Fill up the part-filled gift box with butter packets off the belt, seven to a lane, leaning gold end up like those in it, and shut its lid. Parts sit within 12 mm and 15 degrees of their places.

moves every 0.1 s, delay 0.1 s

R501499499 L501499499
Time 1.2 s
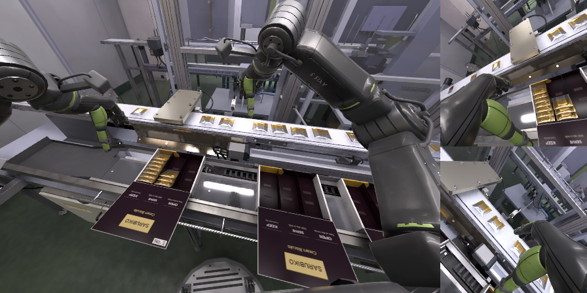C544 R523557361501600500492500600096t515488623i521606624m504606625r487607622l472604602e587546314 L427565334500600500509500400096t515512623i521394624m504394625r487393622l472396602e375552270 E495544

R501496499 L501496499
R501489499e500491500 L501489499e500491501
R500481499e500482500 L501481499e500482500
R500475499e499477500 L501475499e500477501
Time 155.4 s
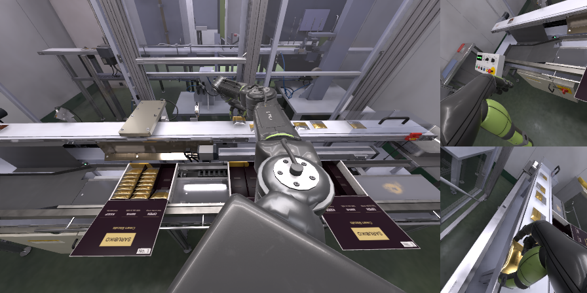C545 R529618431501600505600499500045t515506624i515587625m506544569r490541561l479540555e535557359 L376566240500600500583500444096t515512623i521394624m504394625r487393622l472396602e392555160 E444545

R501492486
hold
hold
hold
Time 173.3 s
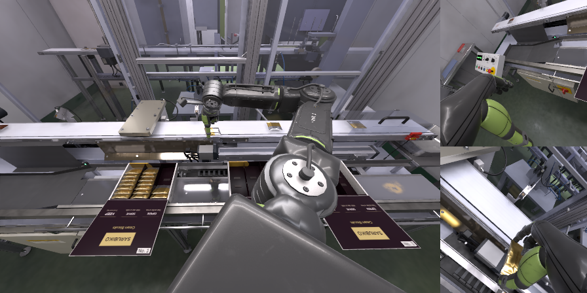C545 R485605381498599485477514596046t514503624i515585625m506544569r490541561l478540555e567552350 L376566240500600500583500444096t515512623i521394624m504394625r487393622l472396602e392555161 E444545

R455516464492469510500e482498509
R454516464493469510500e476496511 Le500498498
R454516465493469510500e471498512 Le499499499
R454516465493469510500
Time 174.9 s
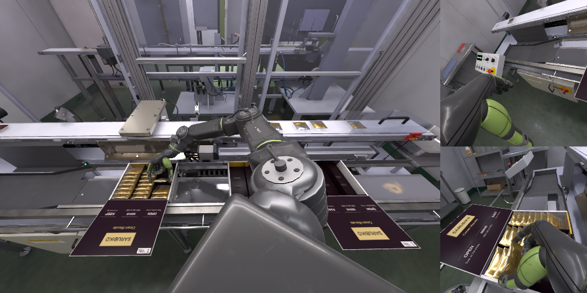C545 R437635340500568427400501501046t514503624i515585625m506544569r490541561l478540555e527575357 L376566240500600500583500444096t515512623i521394624m504394625r487393622l472396602e392554160 E444545

hold
R501499500
R501499501
Rt501505500
R501499499
hold
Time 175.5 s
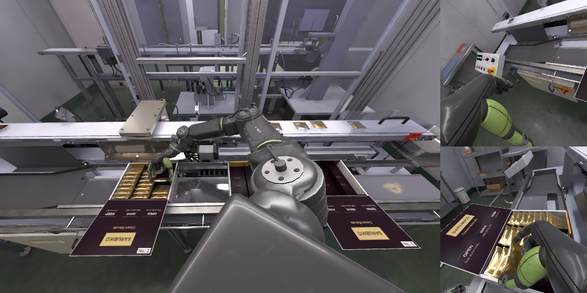C545 R437635340500568427400501501046t514503624i515585625m506544569r490541561l478540555e527575357 L376566240500600500583500444096t515512623i521394624m504394625r487393622l472396602e392554160 E444545

hold
R501503499
R501509499501500500500
R500512498
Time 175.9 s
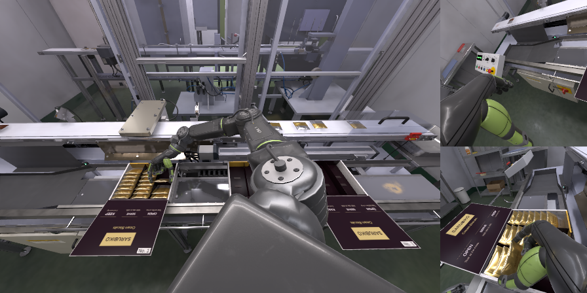C545 R437636340500568427400501501046t515503624i515585625m506544569r490541561l478540555e527575357 L376566240500600500583500444096t515512623i521394624m504394625r487393622l472396602e392554160 E444545

R501512498
R501508499
R501505500
Rt500502500i500498500
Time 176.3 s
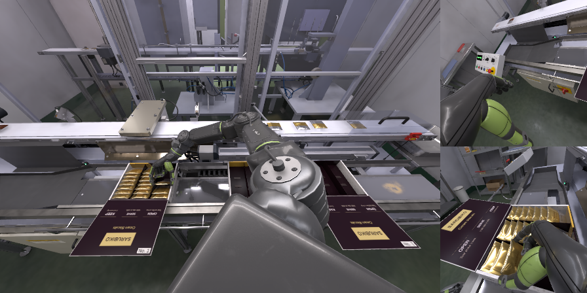C545 R437641340500569427400501501046t515503624i515585625m506544569r490541561l478540555e526578356 L376566240500600500583500444096t515512623i521394624m504394625r487393622l472396602e392554160 E444545

Rt500499500i500501500
Rt500497500i500502500
Rt500495500i500504500
Ri500504500
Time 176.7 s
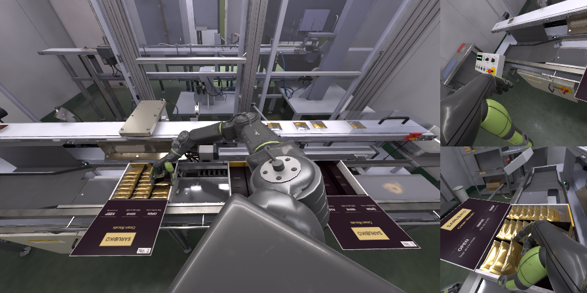C545 R438642340500569427400501501049t515501624i515588625m506544569r490541561l478540555e526578356 L376566240500600500583500444096t515512623i521394624m504394625r487393622l472396602e392554160 E444545

R500499499t500499500
Rt500501500i500503500m500500502r500500502l500500502
Rt500502500m500500504r500499503
R501495500m500500504
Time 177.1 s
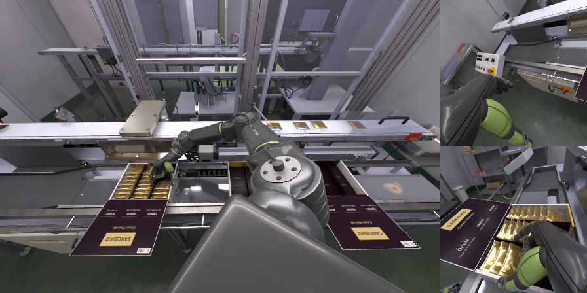C545 R437642340500569428400501501053t515500624i515592625m506543570r490541562l478540556e526578356 L376566240500600500583500444096t515512623i521394624m504394625r487393622l472396602e392554160 E444545

R501490500m500500503r500500502l500500502
R501481503509501499500r500500502
R500472508521503497500m500500501r500500502
R500469512525505496500
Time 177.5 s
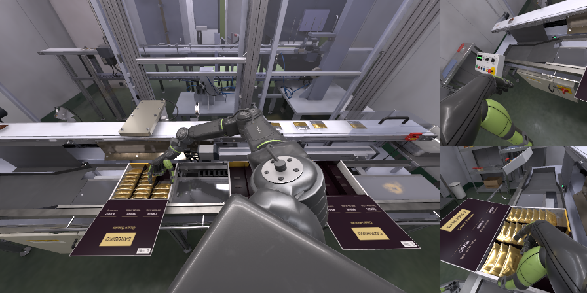C545 R438637341500575434400502503052t515501624i515592625m506543573r490540565l478540558e528575357 L376566240500600500583499444096t515512623i521394624m504394625r487393622l472396602e392554160 E444545

R500474513520507496500l501499501
R500483510512506497500
hold
R501498501
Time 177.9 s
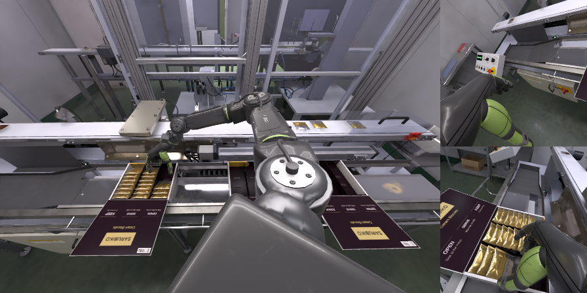C545 R437628347500589455401506512052t515501624i515593625m506543574r490540566l479539559e532562360 L376566240500600500583500444096t515512623i521394624m504394625r487393622l472396602e392554160 E444545

hold
hold
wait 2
R501499498
hold
